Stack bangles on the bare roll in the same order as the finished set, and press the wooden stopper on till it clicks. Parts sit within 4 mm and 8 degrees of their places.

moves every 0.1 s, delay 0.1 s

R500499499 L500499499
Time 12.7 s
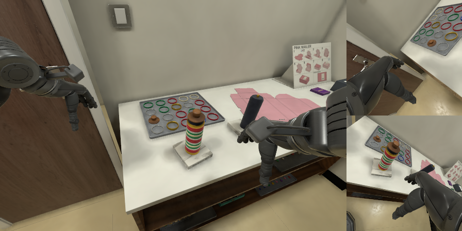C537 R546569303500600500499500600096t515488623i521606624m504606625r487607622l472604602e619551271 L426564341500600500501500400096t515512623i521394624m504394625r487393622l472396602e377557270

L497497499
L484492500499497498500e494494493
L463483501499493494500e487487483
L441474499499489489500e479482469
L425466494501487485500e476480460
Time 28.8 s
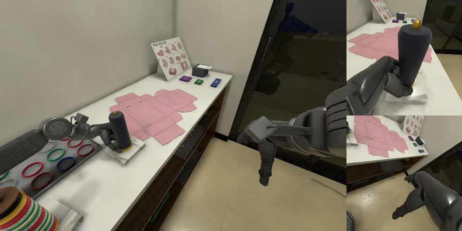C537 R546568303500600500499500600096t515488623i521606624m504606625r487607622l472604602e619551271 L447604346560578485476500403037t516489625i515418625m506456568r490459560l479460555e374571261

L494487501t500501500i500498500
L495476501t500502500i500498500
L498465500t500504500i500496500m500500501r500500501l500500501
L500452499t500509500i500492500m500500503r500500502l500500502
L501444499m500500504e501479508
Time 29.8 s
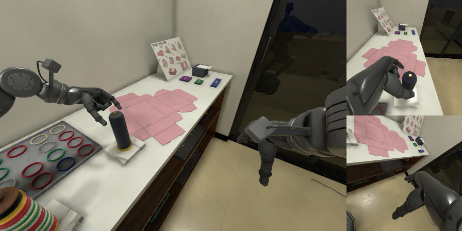C537 R546569303500600500499500600096t515488623i521606624m504606625r487607622l472604602e619551271 L444565346561578487479500402051t515499625i515408625m506457574r490459564l478460558e374558265

R500499499 L452481493500491501500l500501501
L447507493500491501500r500501501
L452526493500491502500l501501501
L462541494500491502500
L469548495500490502500
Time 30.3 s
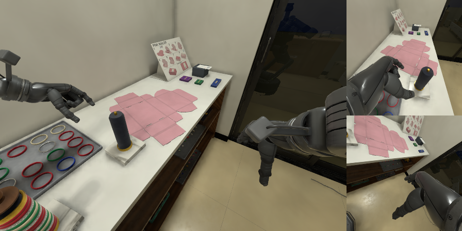C537 R546569304500600500499500600096t515488623i521606624m504606625r487607622l472604602e619551271 L422564344560580497495500400051t515499625i515408625m506457574r490460566l478461559e368556255

L475554495500490501500e490505471
L479555496500491501500e492502475
L482554496500491502500
L484552497500491502500
L489542497500492501500
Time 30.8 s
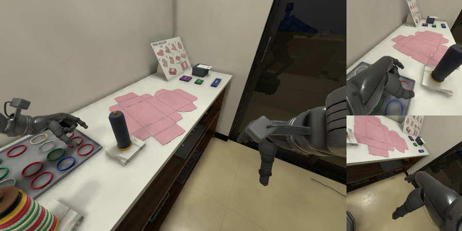C537 R546568303500600500499500600096t515488623i521606624m504606625r487607622l472604602e619551271 L410591343558581506511499401051t515499625i515408625m506457574r490460566l479461560e363558241

L492532497500493501500
L496519498
L498511499501498501500
L499504499
hold
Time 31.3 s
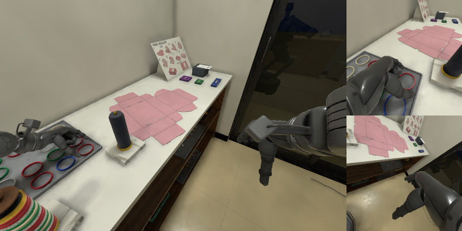C537 R546568303500600500499500600096t515488623i521606624m504606625r487607622l472604602e619551272 L407604342556582511519500402051t515499625i515408625m506457574r490460566l479461560e363559238

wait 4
L501498500
hold
hold
hold
L502505500499500500500t499497500i500503500
L502511500
L501512500t500501500i500501500
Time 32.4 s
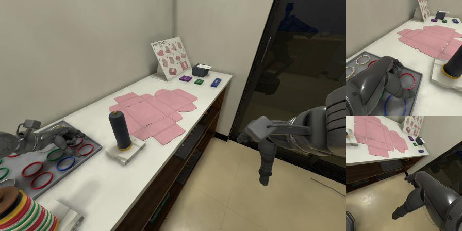C537 R546568304500600500499500600096t515488623i521606624m504606625r487607622l472604602e619551272 L407604343556582511519500402051t515498625i515409625m506457574r490460566l479461560e363560238

L500507500t500497500i500505500m500500498r500500499l500500499
Lt500500499i500501500m500499500r500500501l501500500
L501500499t500499500i500503500m500499500r500499500l501500500
Lt500496500i500504500m500500499r500499498l500500499
Lt500497500i500503500m500500497r500500497l500500498
Lt500498500i500501500r500500497l500500498
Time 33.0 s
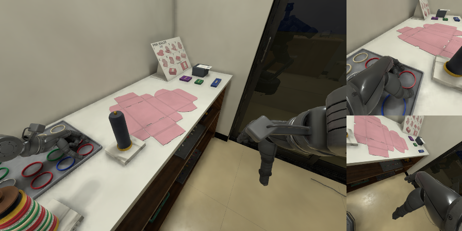C537 R546568304500600500499500600096t515488623i521606624m504606625r487607622l472604602e619551272 L407608343556582511519499402045t516495625i515413625m506456573r490459565l479461559e363561239

Lt499497500i500505500m500500498l500499498
L500501498t499497500i500506500m500500498r500499498
Ll500500498
Lt500496500i500505500m500500498
Lt499496500r500500499
Lt499496500i500505500
Lt499496500l501499500
hold
L501499499
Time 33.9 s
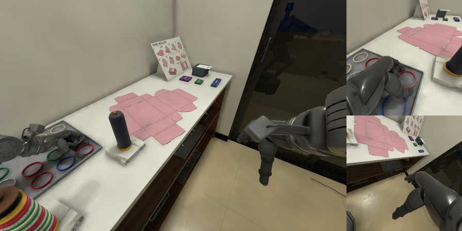C537 R546568304500600500499500600096t515488623i521606624m504606625r487607622l472604602e619551272 L407608343556582511519500402038t516490624i516419625m506456568r490459561l479460555e363561239

L501497499t499496500i500505500
L501492499
L500487499
L502480499t501495500
L507474500500503499500
L513465501500506499500
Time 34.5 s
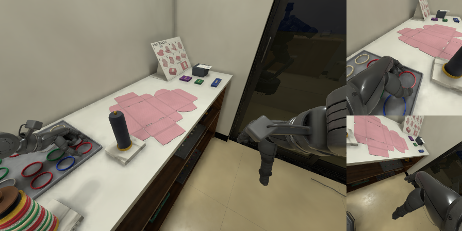C537 R546568303500600500499500600096t515488623i521606624m504606625r487607622l472604602e619551272 L407604343556582510519499402037t515490625i516420626m506456568r490459561l479460555e363560238

L518457502500508499500
L522452502500509499500
L524451502500510498500
L527452502500511498500e507494522
L530454502500511498500
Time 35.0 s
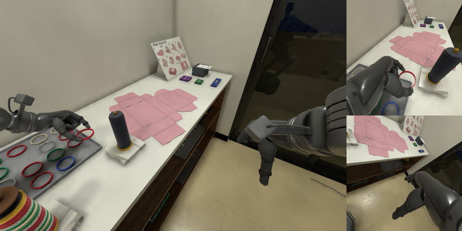C537 R546568303500600500499500600096t515488623i521606624m504606625r487607622l472604602e619551272 L416584344559581503506499400037t516490625i516420626m506456568r490459561l479460555e364559244

L533457502500510499500
L537461503500510499500
L541464504501510498500
L543470504501510498500
L540478502500509499500
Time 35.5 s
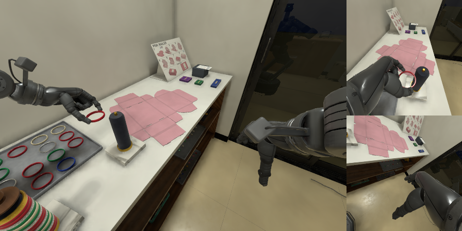C537 R546569304500600500499500600096t515488623i521606624m504606625r487607622l472604602e619552271 L433564345561579492489499401037t516490625i516420626m506456568r490459561l479460555e370556259

L533487502500508499500
L524494501500506499500
L515499500
L507500500e501497502
L502500499e500496501
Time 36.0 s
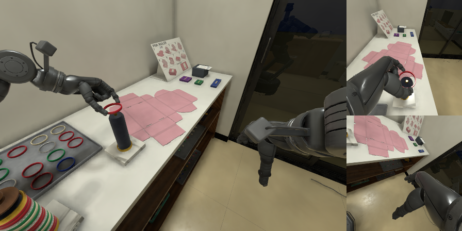C537 R546569304500600500499500600096t515488623i521606624m504606625r487607622l472604602e619552271 L447558346560578485477499403037t516490625i516420626m506456568r490459561l479460555e376556269

hold
hold
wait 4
L500500499
hold
hold
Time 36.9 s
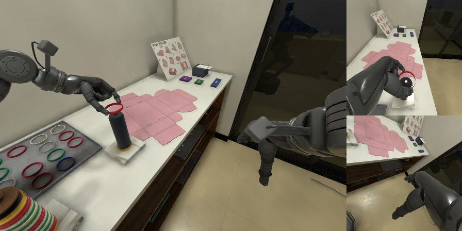C537 R546569303500600500499500600096t515488623i521606624m504606625r487607622l472604602e619551271 L448559346561578485477499403037t516490625i516420626m506456568r490459561l479460555e376554268

hold
L500507499
L500515500
L500520500
L500520499
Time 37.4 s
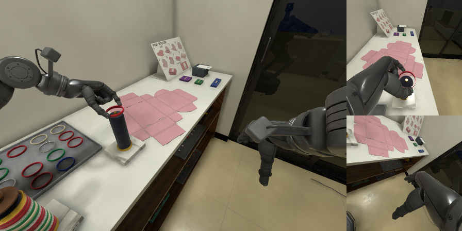C537 R546569303500600500499500600096t515488623i521606624m504606625r487607622l472604602e619551271 L448563346561578485477499403037t516490625i516420626m506456568r490459561l479460555e375556268

L500520499
L500523499
L500527499
L500531499
L500536499
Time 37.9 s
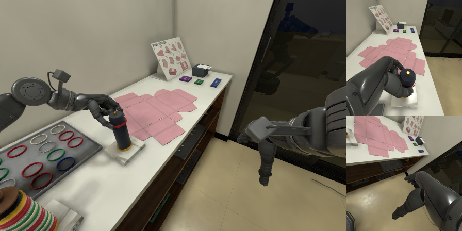C537 R546569303500600500499500600096t515488623i521606624m504606625r487607622l472604602e619551271 L448575346561578485477500403037t516490625i516420626m506456568r490459561l479460555e374560265

L500539499
L500540499e498512494
L501537499e499510495
L501532499
L500525499
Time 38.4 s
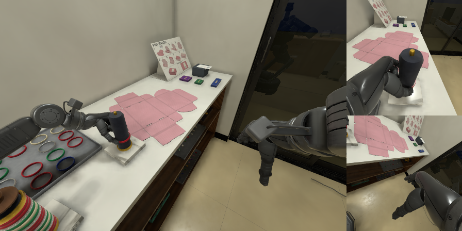C537 R546568303500600500499500600096t515488623i521606624m504606625r487607622l472604602e619552271 L448594346561578485477499403037t516490625i516420626m506456568r490459561l479460555e373567263

L500517499
L500510499
L501505499
hold
hold
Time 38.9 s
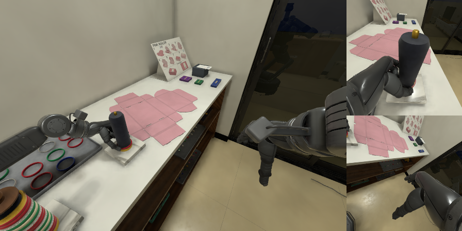C537 R546569304500600500499500600096t515488623i521606624m504606625r487607622l472604602e619552271 L448601346561578485477500403037t516490625i516420626m506456568r490459561l479460555e374570262

L500499499
hold
Lt500498500i500502500
L499498499t499500500i500501500
L497494500t500501500i500499500
L495490501t500502500i500498500
L495481501t500502500i500497500
L497472500t500507500i500492500m500500502r500500502l500500502
L499459499t500508500i500490500m500500504
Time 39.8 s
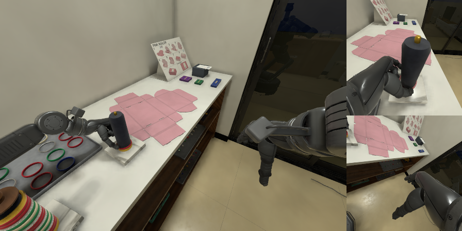C537 R546569304500600500499500600096t515488623i521606624m504606625r487607622l472604602e619552271 L446598347561578485477499403040t516492625i515418626m506456568r490459561l479460555e373569262

L500447499t500505500m500500504r500500502
L501439499t499502500m500500503r500500502l500500502e502478509
L501438499m500500502r500500502e504476511
L493445498500498500500
L479458495500493501500r500501501l500501501
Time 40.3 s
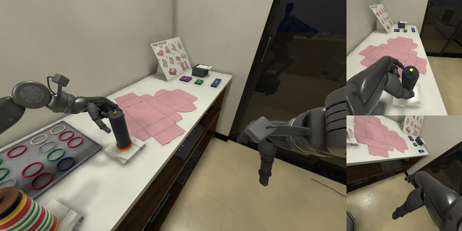C537 R546569304500600500499500600096t515488623i521606624m504606625r487607622l472604602e619551271 L446573347561578485477500403051t515499625i515408626m506456573r490459564l479460558e374560265

L463480492500489501500r500501501
L453504490500487501500
L448522491500487501500
L448529492500487502500
L450531495500487502500
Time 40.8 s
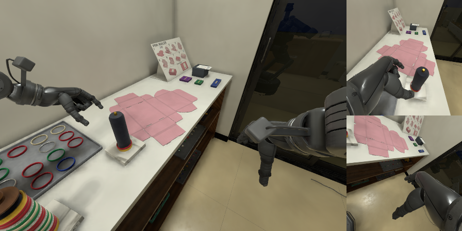C537 R546569304500600500499500600096t515488623i521606624m504606625r487607622l472604602e619552271 L428567344561579496494499400051t515499625i515408626m506456574r490460566l478461559e368557254

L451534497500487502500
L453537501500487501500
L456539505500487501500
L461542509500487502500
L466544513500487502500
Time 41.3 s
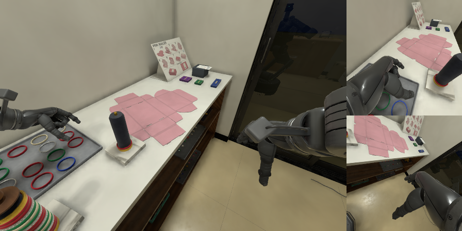C537 R546569304500600500499500600096t515488623i521606624m504606625r487607622l472604602e619552272 L404585345559580509516499401051t515499625i515408626m506456574r490460566l478461559e363558240

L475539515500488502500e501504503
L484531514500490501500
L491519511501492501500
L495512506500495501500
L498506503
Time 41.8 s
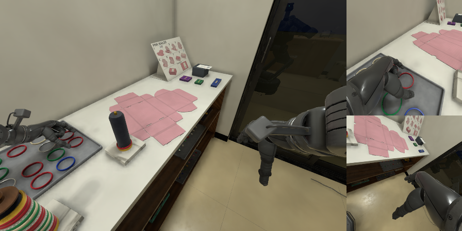C537 R546569304500600500499500600096t515488623i521606624m504606625r487607622l472604602e619551271 L391602352555581520534500406051t515499625i515408626m506456574r490460566l478461559e364560241

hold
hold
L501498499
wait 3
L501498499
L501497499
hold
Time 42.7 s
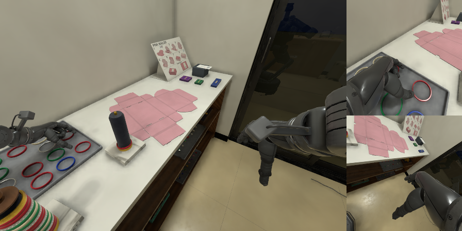C537 R546568304500600500499500600096t515488623i521606624m504606625r487607622l472604602e619551272 L391604353554582520536500407051t515499625i515408626m506456574r490460566l478461559e364561242

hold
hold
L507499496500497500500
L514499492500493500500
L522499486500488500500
